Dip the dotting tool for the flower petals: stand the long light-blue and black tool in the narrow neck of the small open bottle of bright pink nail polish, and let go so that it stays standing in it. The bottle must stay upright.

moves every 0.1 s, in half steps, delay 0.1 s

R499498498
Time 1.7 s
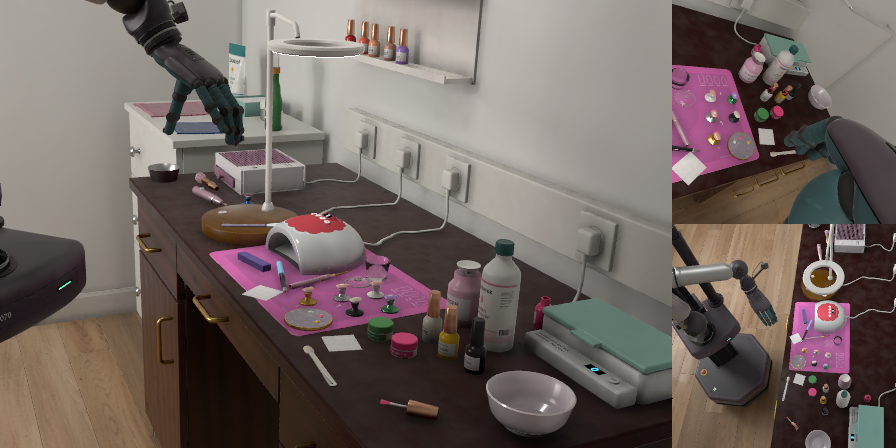C518 R451564560500600500595500468096t515488623i521606624m504606625r487607622l472604602e367491501

Rm500498500
Ri498500500m500481499r500489501l500498501
Ri496500500m500456485r500458494l502476507
Ri495500500m502445462r502437467l506446496
Rm502460457r503450448l507439468
Ri498500500m502483470l505462455
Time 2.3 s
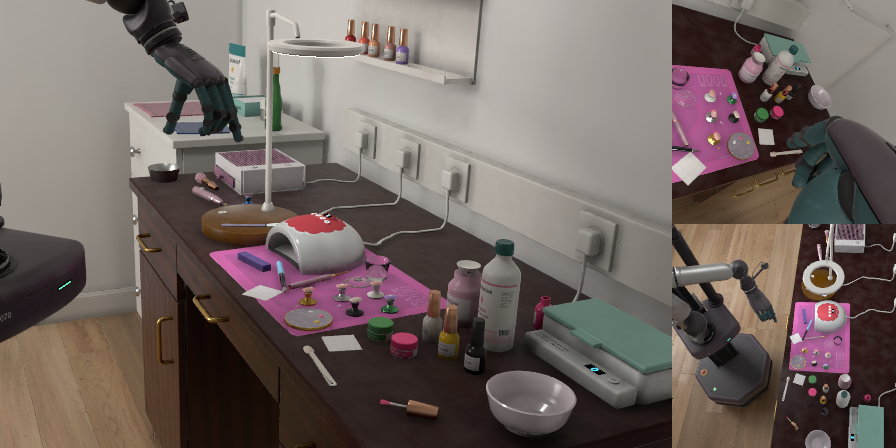C518 R451564560500600500595500468076t515488623i517605624m505552599r488549602l476562605e367491501

Rm501496487l501489465
Rm500499494l500501487
Rt500501500i500499500m500500495r500501495l500502494
R500506500t500512501i500489501
R503514503502498499500t500514501i500487501
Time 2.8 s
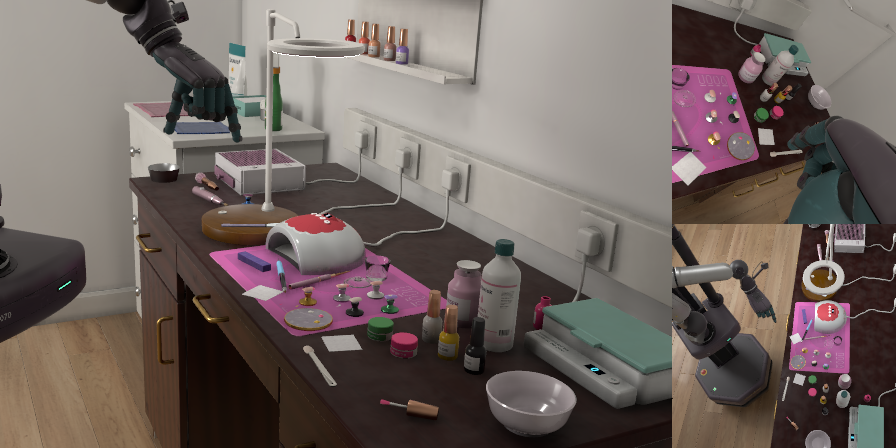C518 R451564560500600500595500468066t515491624i515601625m506544575r490540567l478539561e368491501

R510532509504494499500t500513499i500485495
R518552515506490498500t500511493i500486487
R527576522508486499500t500513485i500487484
R534598531510482499500t501510484i501490488
R540612535512480498500t501511489i501490495
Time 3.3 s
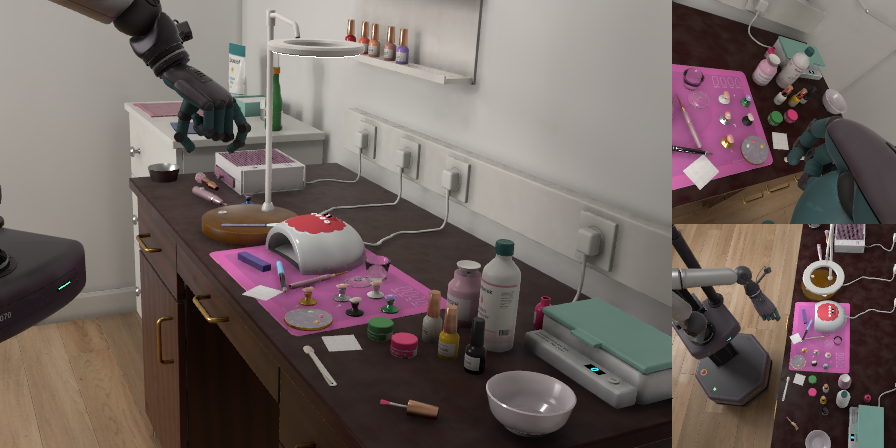C518 R455574564501600503597500474033t516513614i516578610m506544574r490540566l479539560e371491504

R541622539513478495500t501511496i501491499
R542626541514476497500t501507499i501495500
R542626542514476497500t500502500i500496500
R545626544515476499500i500498500
R547624545515476499500t500500499
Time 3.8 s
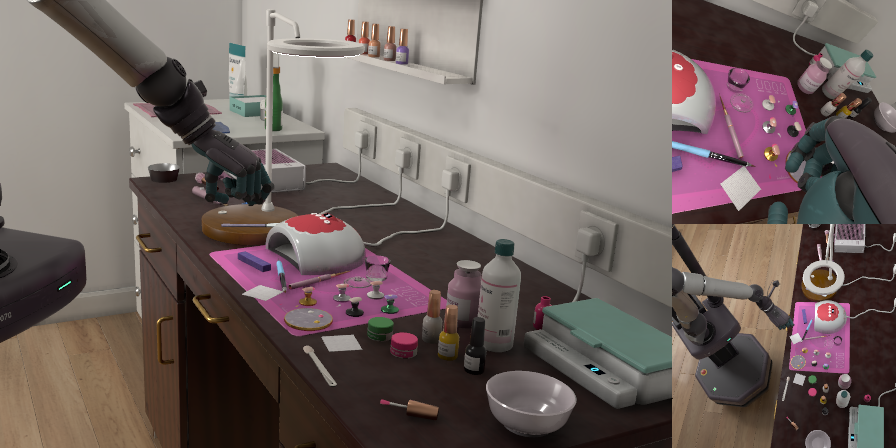C518 R465603574501599513600500492018t517523607i517568608m506544574r490540566l479539560e395492517

R551618548513478500500t500504500
R553610554513480500500t500501499i500498499
R553596556510482499500t500504499i501494498m500500498r500500498l500500498
R550578552508486499500t500501499i500498499m501500500r500500499l500500499
R544556542506490498500t501504499i501497499m500500498r500500498l501500498
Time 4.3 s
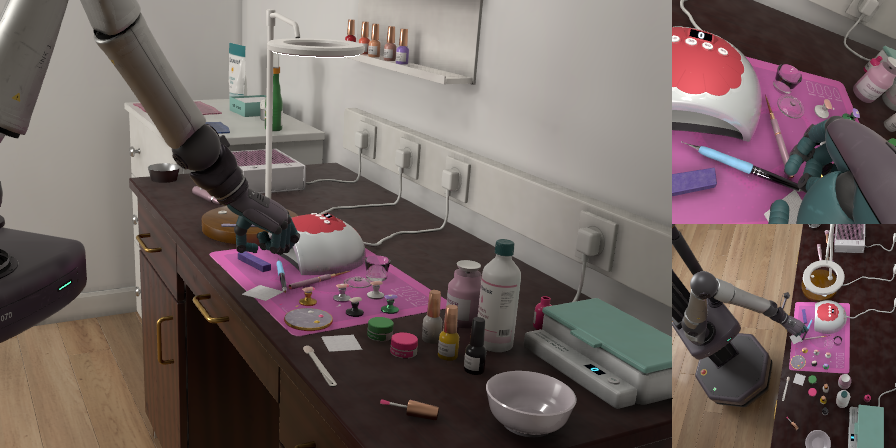C518 R475624584498598520600501506013t517526606i518564607m506543573r490540565l478540559e413501530

R535536532506494498500t500500501i499503501m500500501r500500501l501499501
R520520521t500500501
R510508509m500500502l500500501
hold
hold
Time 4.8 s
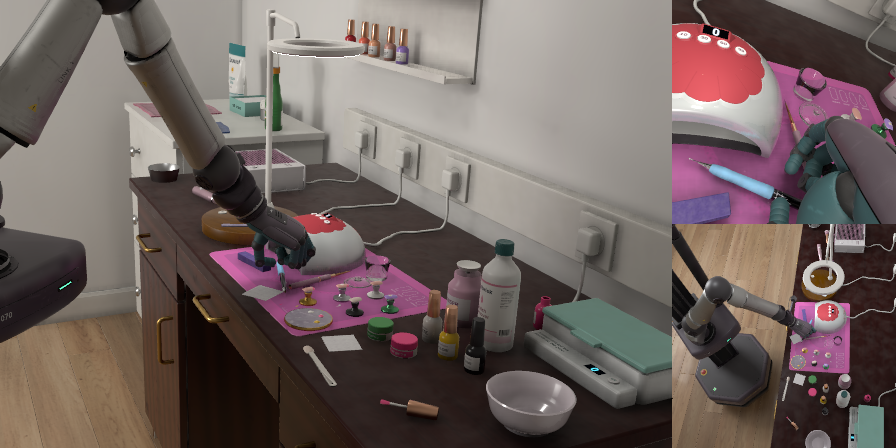C518 R481631590498597523600500509013t517527606i517567608m506543574r490540566l479539559e423508535

hold
hold
hold
R497498499
hold
R496496499
hold
R497498499
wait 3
R499500496
R498504494
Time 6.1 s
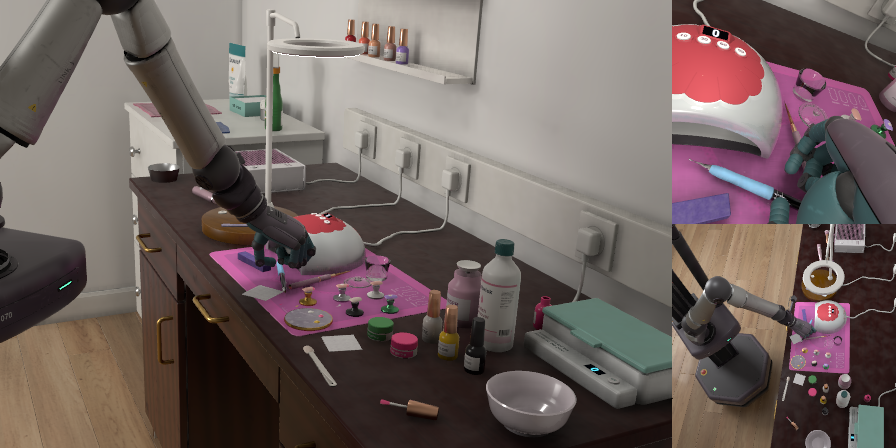C518 R481631590498597523600500509013t517527606i517567608m506543574r490540566l479539559e423508535

R497506492500498500500
R499508492
R499510492
R499510492
R499510492
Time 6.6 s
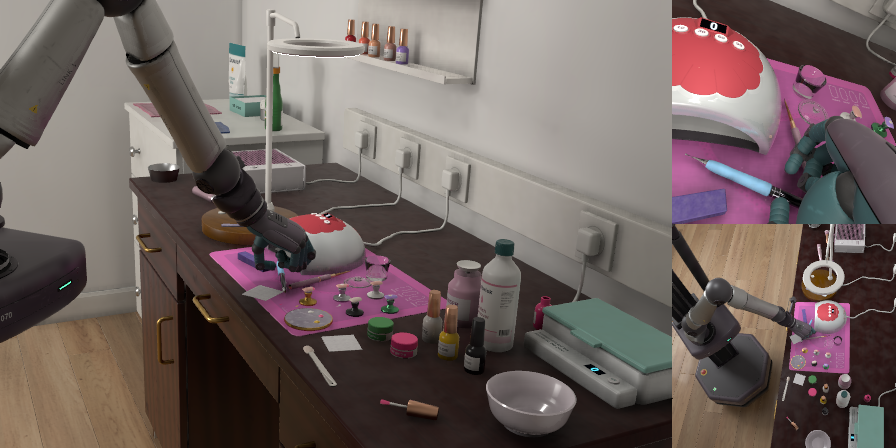C518 R481632589497597523599500510013t517527606i517567608m506543574r490540566l479539559e425509534

R500510494
R498512494
R497514497
R497514499
R499512498
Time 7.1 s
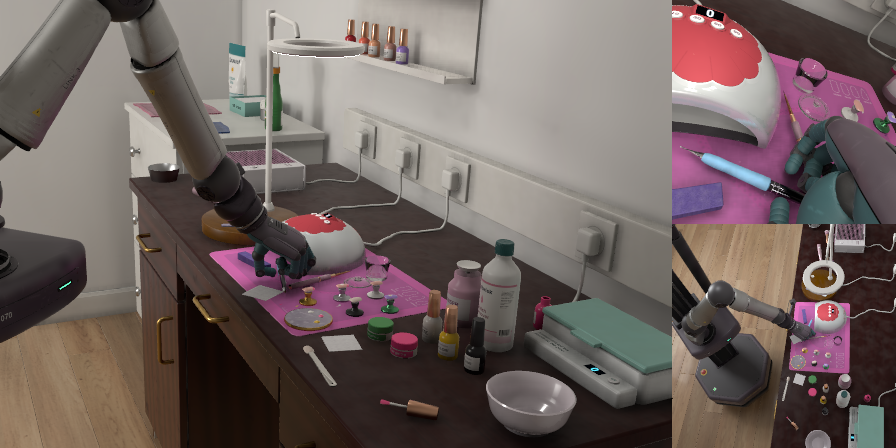C518 R481635588497597523599500510013t517527606i517567608m506543574r490540566l479539559e428511533

R499512498
R499512498
R497512499
R497498499
hold
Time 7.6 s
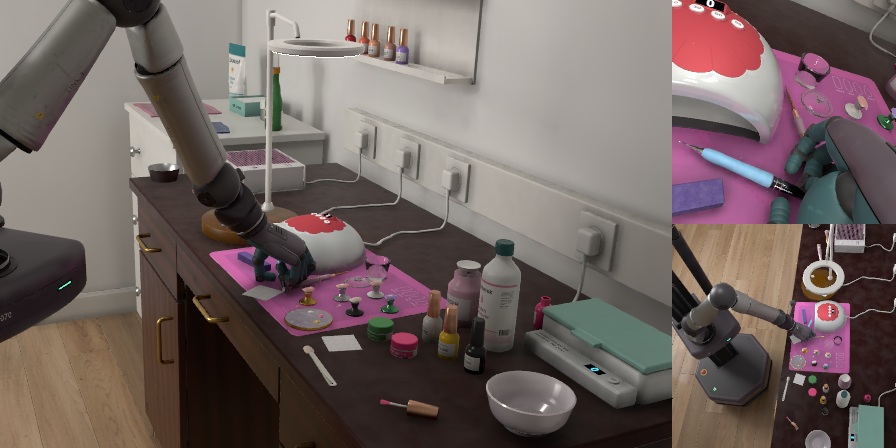C518 R481637587498597523599500510013t517527606i517567607m506543574r490540566l479539559e429512533

Rt500499501
hold
Rt500499501
hold
Rt500505500i500495500
hold
Ri500495500
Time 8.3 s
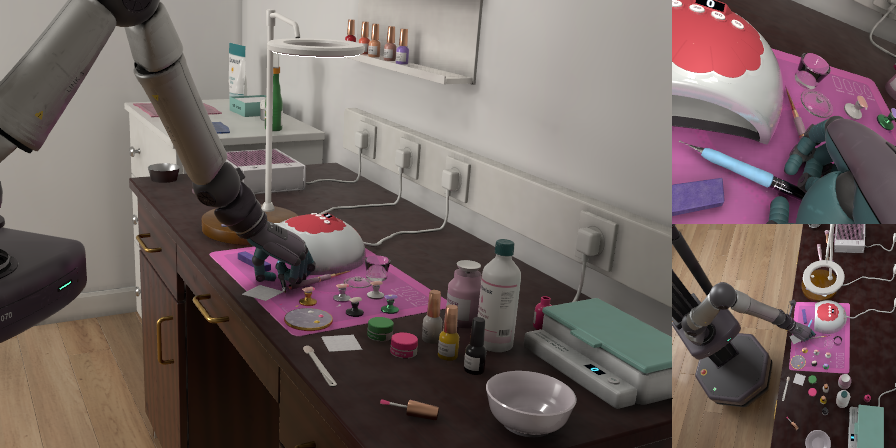C518 R481637587497597523599500510008t517530606i518563608m506543574r490540566l479539559e429512533

Ri501495500
Rt500501500i501495500
R498500501t500502500i501495500
Rt500503500i500495500
R498502501t500504500i500495500
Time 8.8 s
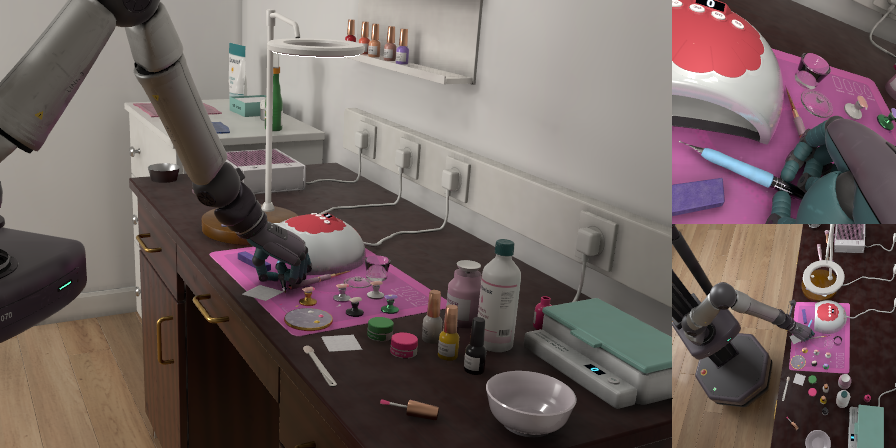C518 R481637588498597523599500510002t517533606i519557608m506543574r490540566l479539559e429512533

Rt500500499i500499499
R497502499t501502498i501497497m500500498r500500498l500500499
Rt501504497i501495496m500500497r500500497l500500497
Rt501505498m500500497
Rt500505498i501494498m500500497r500500497l501501497
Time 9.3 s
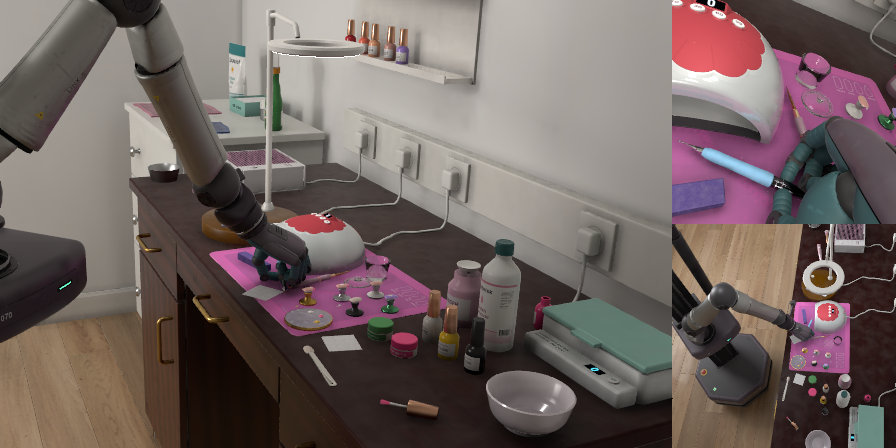C518 R481637588498597523599500510000t518535605i519556607m506544572r490540564l479539557e429512533

Rm500500497r500500497
Rm500500497r500500497l501501498
Rm500500497r500500497l500500498
hold
Rm500500497r500501497l500500498
hold
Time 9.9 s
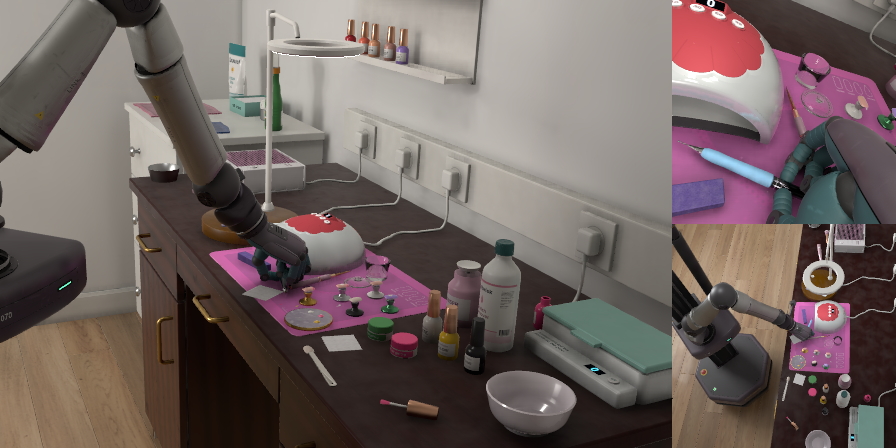C518 R481637588498597523599500510000t518535606i519555607m507544567r491540559l479540554e429512533

R497496499m500500497l500501498
R497494499m500501498r499501499
R499484498
R501472496497498499500
R506456487493498498500m500501499r500501499l500501499
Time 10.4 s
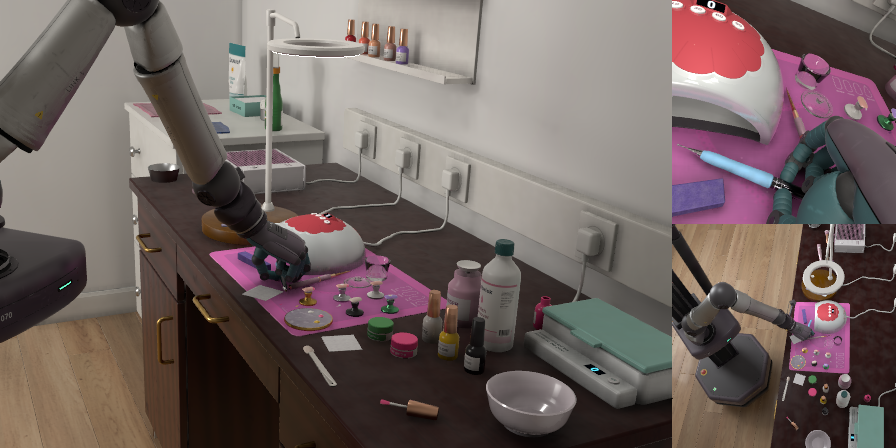C518 R481636588497597522599500510000t518535606i519555608m507545564r490542557l478541551e427510533

R514442478489498498500
R522434467484498497500e440464504
R530432458480496496500e465470472
R537432449475494496500e488476447
R546430437469492496500
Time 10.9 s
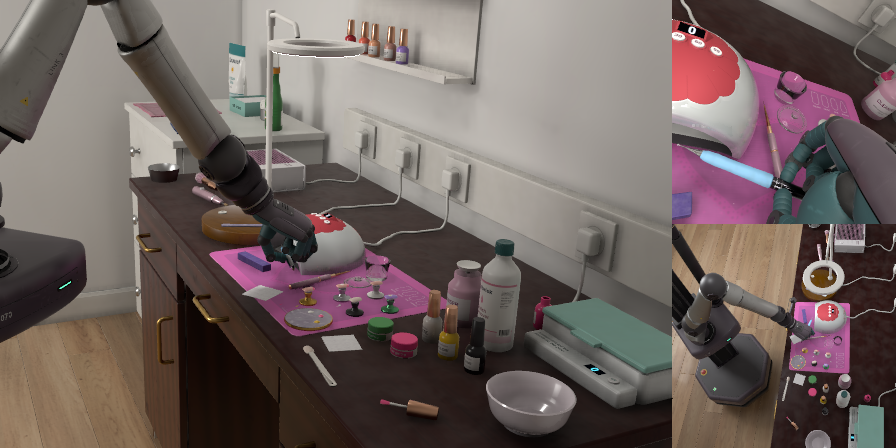C518 R486624581499599512599499512001t518535606i519555608m507545563r490542556l478542551e418503531

R556426430463492496500
R569428429460492495500
R581432436458492494500
R595442444459490493500
R606450450459490493500
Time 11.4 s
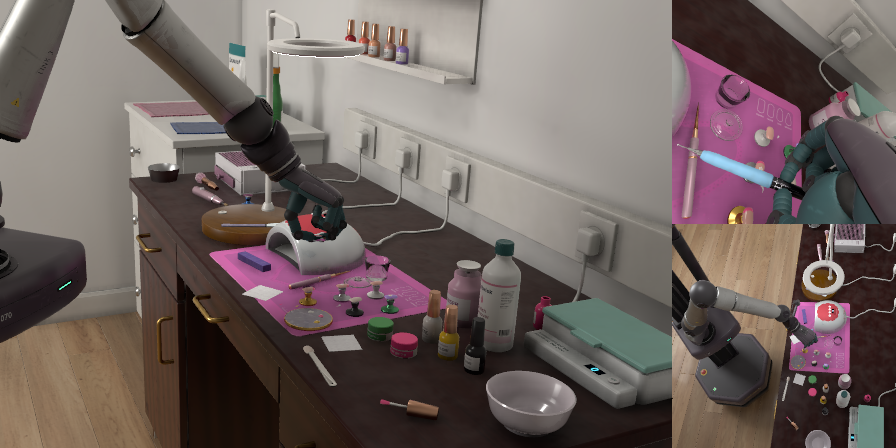C518 R499610568503599488599499517001t518535606i519555608m507545563r490542556l478542551e419502522

R613456454459492491500e548532511
R616458457459492491500e552538520
R618460461460492489500
R619462465460490489500
R620468475460490489500
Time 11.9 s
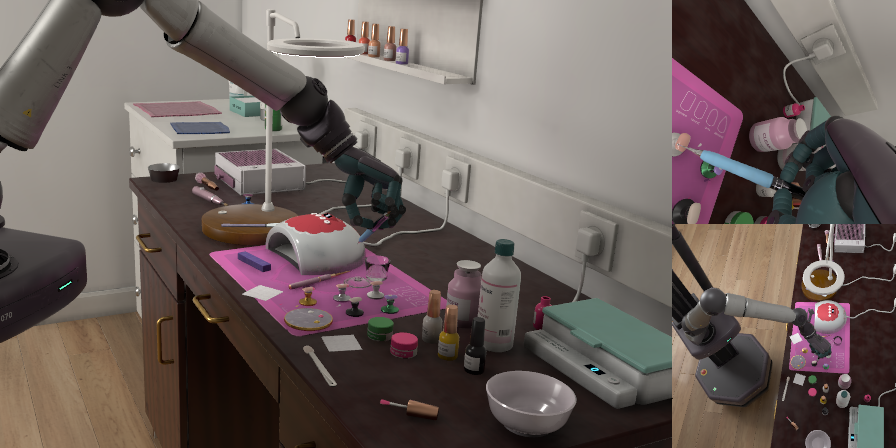C518 R523600557510591460597500523001t518535606i519555608m507545563r490542556l478542551e429509523

R623474487460492489500
R627484500459492487500
R623490508461492486500
R615494513466492487500
R598494513471492489500
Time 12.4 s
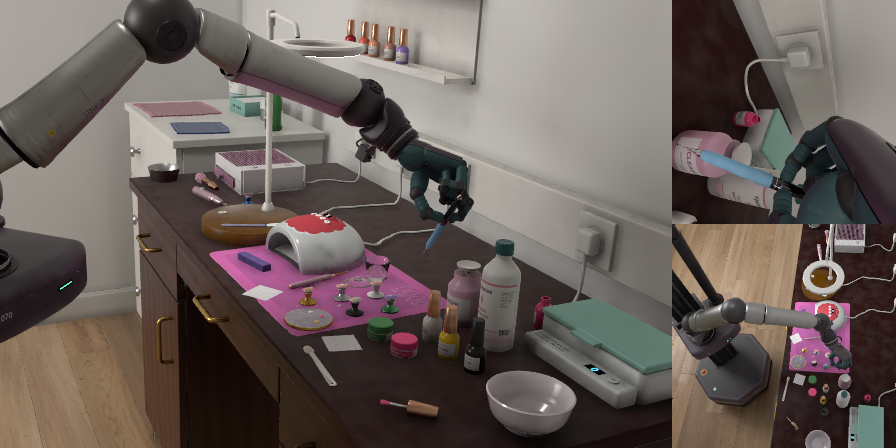C518 R550595554519574436596501529001t518535606i519555608m507545563r490542556l478542551e444525531

R573494508478494491500
R547496507485496493500
hold
R507498502
R500498500
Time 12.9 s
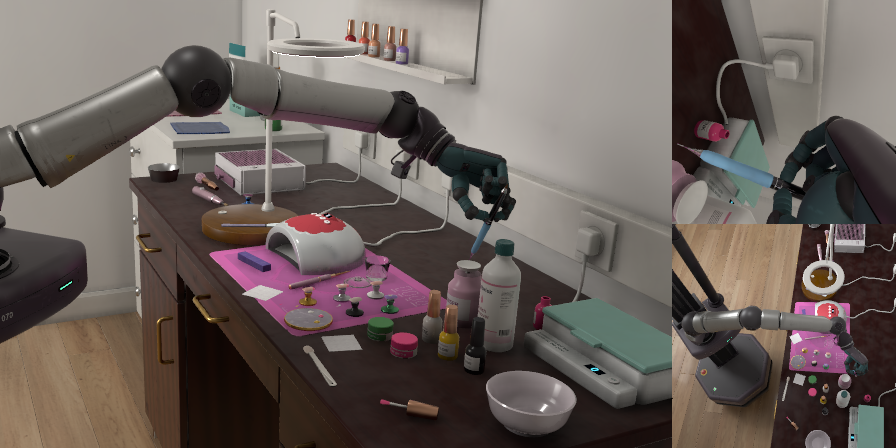C518 R566594555525562426595500533001t518535606i519555608m507545563r490542556l478542551e452543538

hold
R497498499
hold
R501498497499498498500
R507496495496494495500
R517498494490490491500
R529496492485484486500e500510511
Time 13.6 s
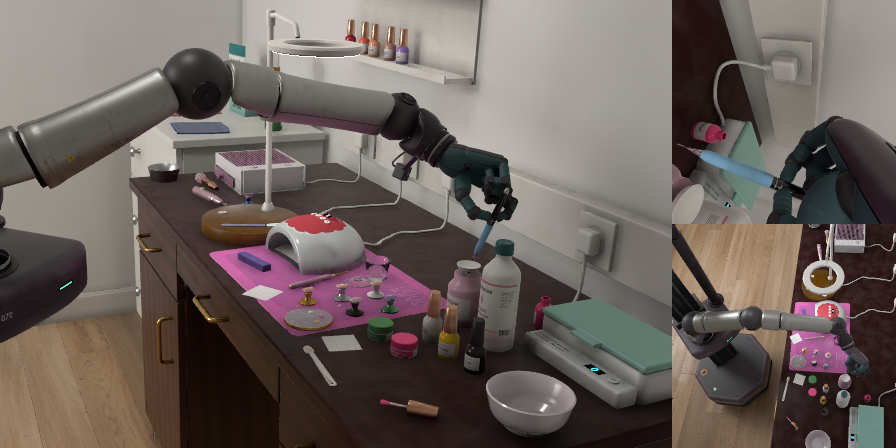C518 R567594555527561426594499534001t518535606i519555608m507545563r490542556l478542551e452543538

R543496489479480482500
R552496486475474477500
R557498482472472474500
R559502480472472474500
R555506483472472476500
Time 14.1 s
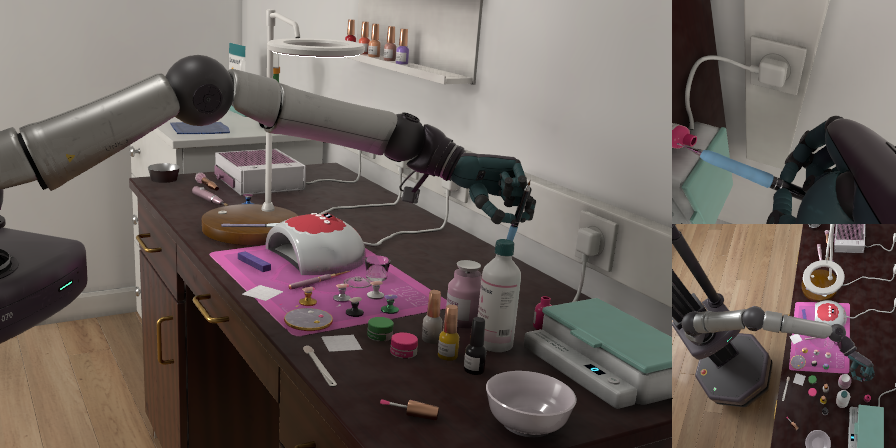C518 R579593552548542423586493550001t518535606i519555608m507545563r490542556l478542551e453547540

R552512484475474477500
R540514488479478482500
R528516490485484486500
R517510494490490491500
hold
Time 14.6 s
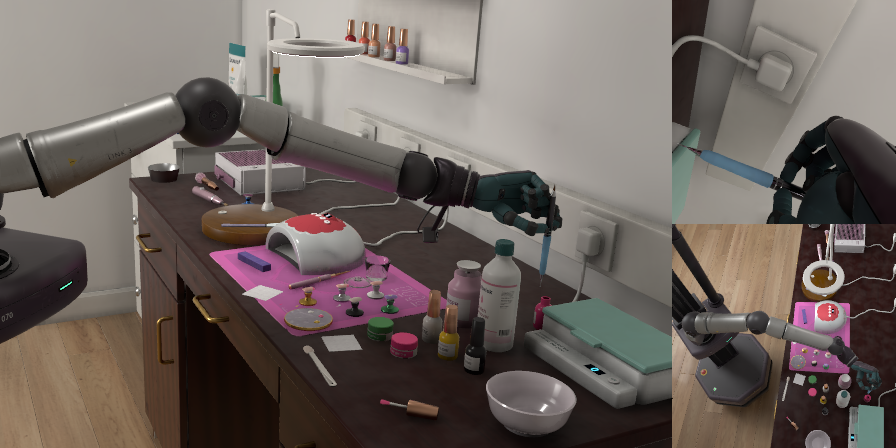C518 R589595550564523427577491564001t518535606i519555608m507545563r490542556l478542551e455554541

hold
hold
hold
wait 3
R495498498
hold
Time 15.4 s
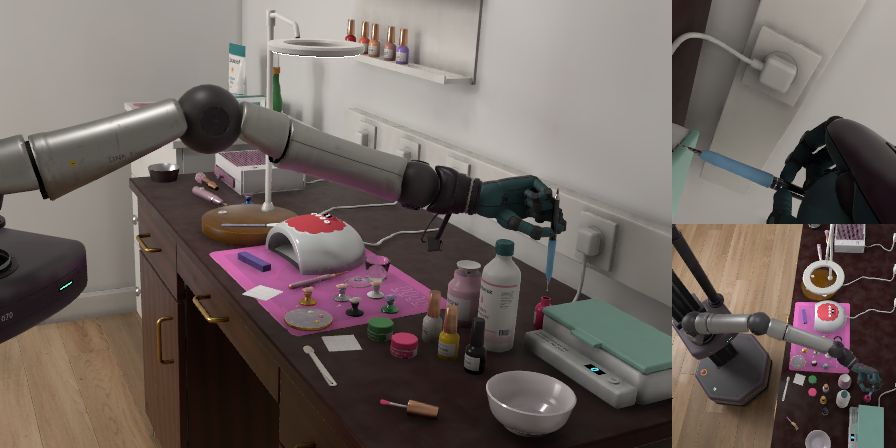C518 R590596550566520428575490565001t518535606i519555608m507545563r490542556l478542551e456556541

R495496498
hold
hold
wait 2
R497502497501500502500
R499504496
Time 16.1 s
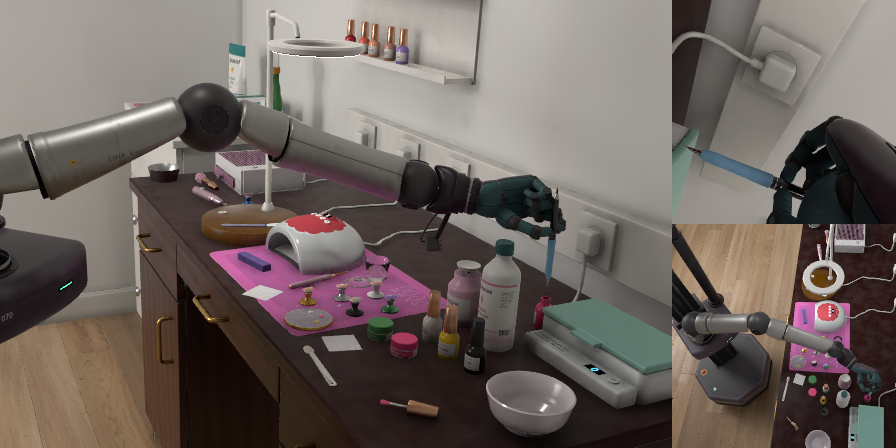C518 R590596550566521428575491565001t518535606i519555608m507545563r490542556l478542551e456555541

R501508496501500504500
R501510497
R499510498
R497510499
R496512499
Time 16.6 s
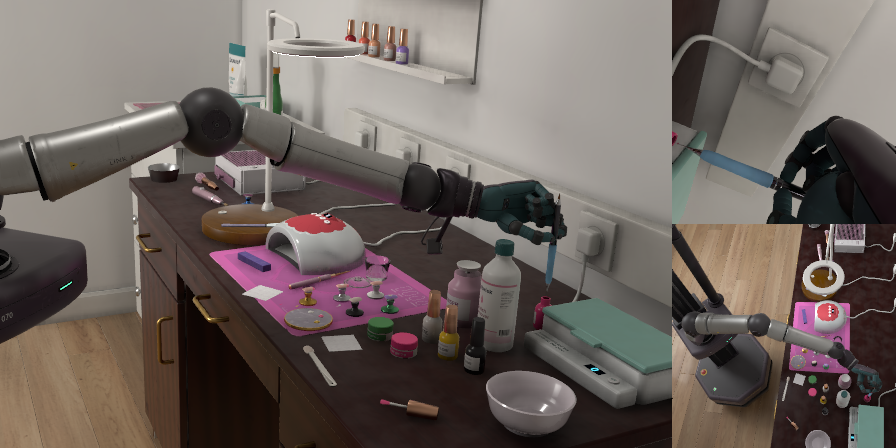C518 R590598549565522428575492565001t518535606i519555608m507545563r490542556l478542551e456557540

R496512499
R496512499
R497512499
R497512499
R497512499
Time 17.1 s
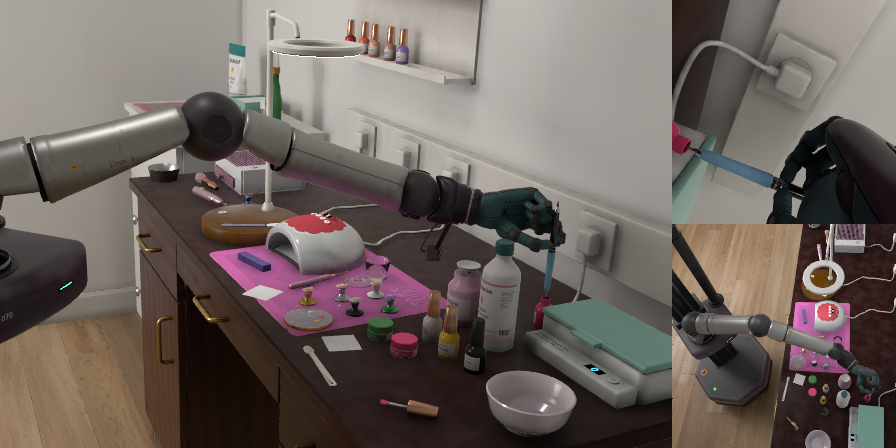C518 R590601549565522428575492565001t518535606i519555608m507545563r490542556l478542551e457559540

R497510499
R497510499
R497508499
R497506497
R497504497
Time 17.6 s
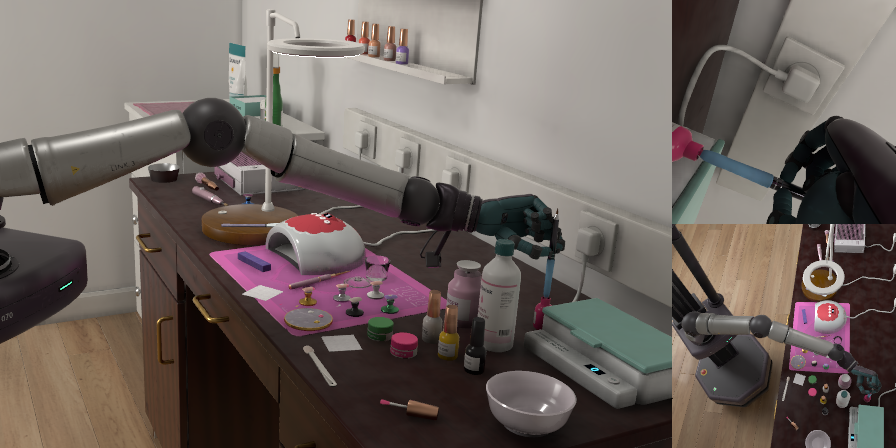C518 R590604549565522428575492565001t518535606i519555608m507545563r490542556l478542551e457560541

R495504498
R496504499
R496504499
R497506499
hold
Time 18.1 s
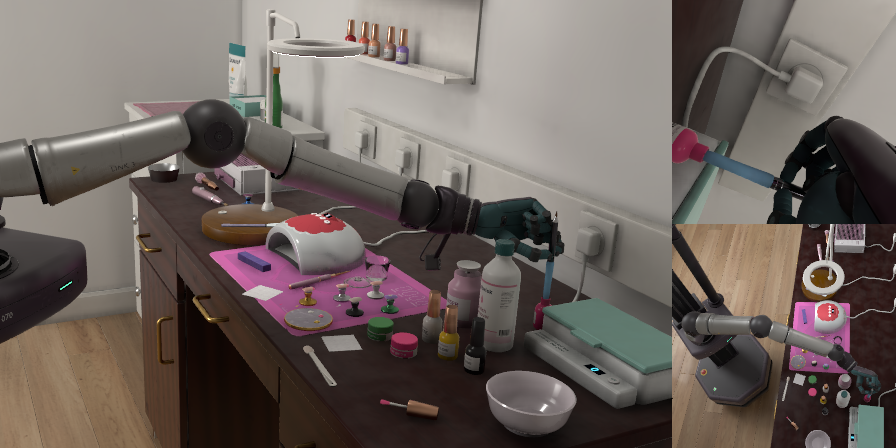C518 R590605549565522428575491565001t517535606i519555608m507545563r490542556l478542551e457561541

R497498499
hold
hold
R497498497
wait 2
Rt501503499i501495497
Rt500501500i500499500
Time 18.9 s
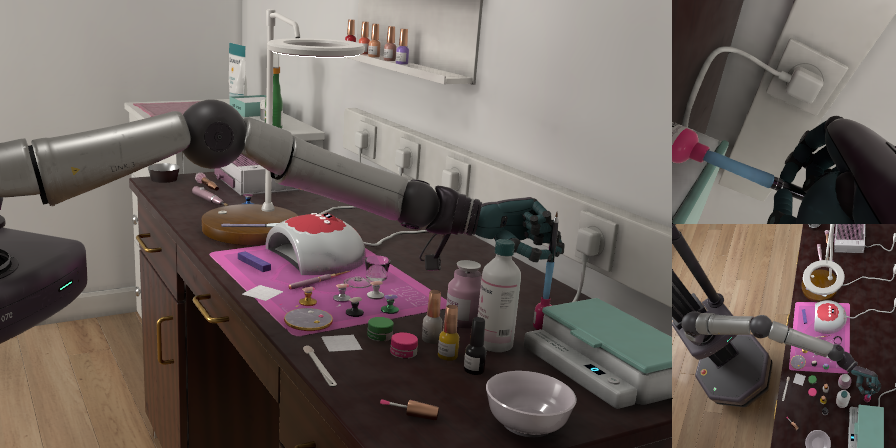C518 R590605549565522428575492565001t517535606i519555608m507545563r490542556l478542551e457561541

Rt500499500i500501500
Rt500496501i500503500
Rt500494501i499506499m500500501
Rt499486499i498516499m500499505r500498503l500499501
Rt500491500i498513500m500499506r500498506l501498505
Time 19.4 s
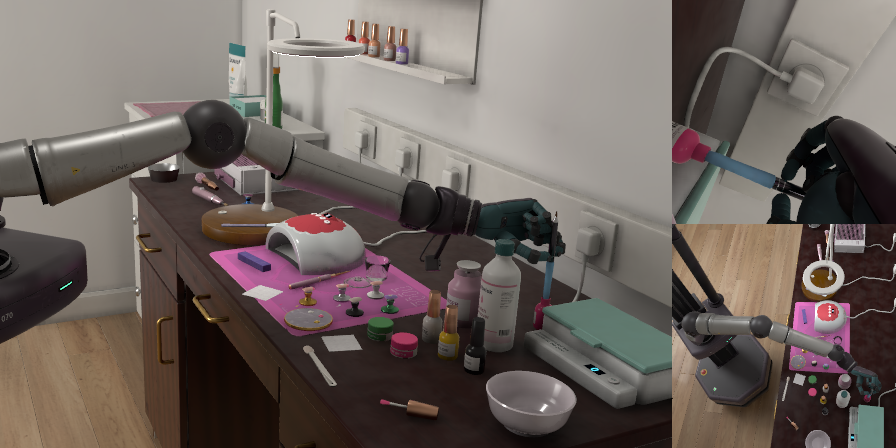C518 R590605549565522428575492565013t517527607i518564607m507545564r490542556l478542551e457561541

Rm500500506r500499505l500498504
Ri500501500m500500506r500500503l501498506
Rm500499505r500500502
Rr500500502l501499504
R494494502r500500502
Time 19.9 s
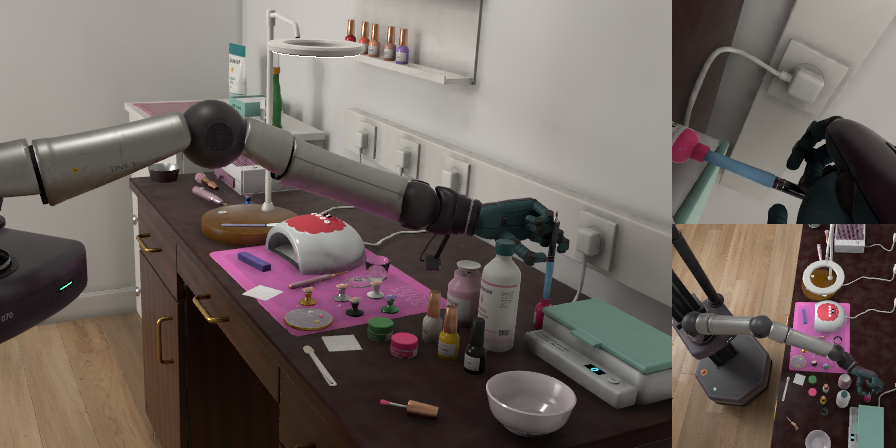C518 R590605549565522428575492565021t517522607i517571607m507544573r490540563l479539558e457561541

R491492505m500500501r500500502
R486490513r500500502
R479488518r500500502
R471480527
R464468536
